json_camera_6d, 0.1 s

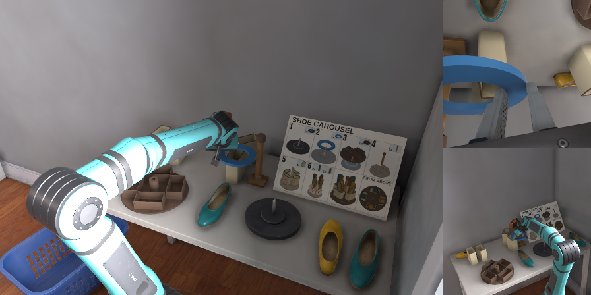R 0 16 1364, 0 34 94, -100 -1 0, 25. Camera 925, 0 -85 -53
{"arm": {"position": [0.000, 0.016, 1.364], "rotation": [-0.014, 0.939, -0.344, -1.000, -0.015, 0.002], "gripper": 0.025}}

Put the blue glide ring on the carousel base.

{"arm": {"position": [0.052, 0.054, 1.314], "rotation": [-0.068, 0.934, -0.351, -0.997, -0.046, 0.069], "gripper": 0.013}}
